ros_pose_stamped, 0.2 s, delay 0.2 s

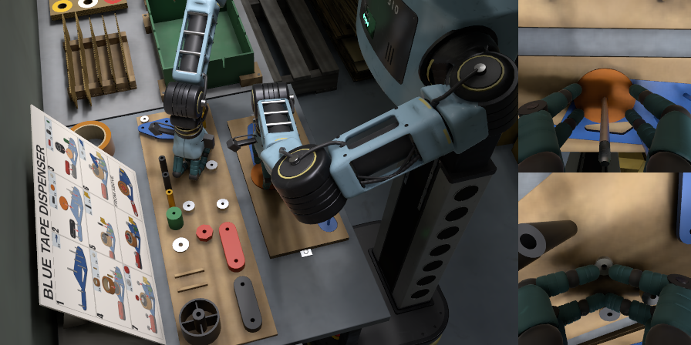R 462 -111 4, 0 0 -100, -50 -87 0, 8, tips 19 -12 108, 19 12 108, -19 6 109, -19 -6 109. L 304 -42 30, 0 0 -100, 0 -100 0, 56, tips 18 37 131, 19 -35 131, -19 -35 131, -19 35 131. Base. Camera 525 728 1063, -15 -59 -79, -97 26 -1
right_pose: {position: {x: 0.4623, y: -0.1112, z: 0.0041}, orientation: {x: 0.966, y: -0.257, z: 0.000, w: 0.001}}
right_gripper: {position: 0.0082}
right_thumb: {thumb_x: 0.0186, thumb_y: -0.0125, thumb_z: 0.1083}
right_index: {index_x: 0.0186, index_y: 0.0120, index_z: 0.1083}
right_middle: {middle_x: -0.0186, middle_y: 0.0056, middle_z: 0.1086}
right_ring: {ring_x: -0.0186, ring_y: -0.0056, ring_z: 0.1086}
left_pose: {position: {x: 0.3043, y: -0.0416, z: 0.0299}, orientation: {x: 1.000, y: 0.002, z: -0.001, w: 0.001}}
left_gripper: {position: 0.0562}
left_thumb: {thumb_x: 0.0184, thumb_y: 0.0369, thumb_z: 0.1307}
left_index: {index_x: 0.0186, index_y: -0.0354, index_z: 0.1312}
left_middle: {middle_x: -0.0186, middle_y: -0.0352, middle_z: 0.1311}
left_ring: {ring_x: -0.0186, ring_y: 0.0355, ring_z: 0.1310}
base: {forward: 0.0000, left: 0.0000, turn_left: 0.000}

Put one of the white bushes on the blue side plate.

right_pose: {position: {x: 0.4617, y: -0.1114, z: 0.0024}, orientation: {x: 0.966, y: -0.257, z: -0.002, w: 0.001}}
right_gripper: {position: 0.0000}
right_thumb: {thumb_x: 0.0186, thumb_y: -0.0079, thumb_z: 0.1057}
right_index: {index_x: 0.0186, index_y: 0.0058, index_z: 0.1048}
right_middle: {middle_x: -0.0186, middle_y: -0.0006, middle_z: 0.1039}
right_ring: {ring_x: -0.0186, ring_y: 0.0006, ring_z: 0.1039}
left_pose: {position: {x: 0.3043, y: -0.0420, z: 0.0325}, orientation: {x: 1.000, y: 0.002, z: -0.001, w: 0.001}}
left_gripper: {position: 0.0663}
left_thumb: {thumb_x: 0.0183, thumb_y: 0.0411, thumb_z: 0.1307}
left_index: {index_x: 0.0186, index_y: -0.0414, index_z: 0.1312}
left_middle: {middle_x: -0.0186, middle_y: -0.0412, middle_z: 0.1311}
left_ring: {ring_x: -0.0186, ring_y: 0.0415, ring_z: 0.1310}
base: {forward: -0.0002, left: 0.0001, turn_left: 0.000}
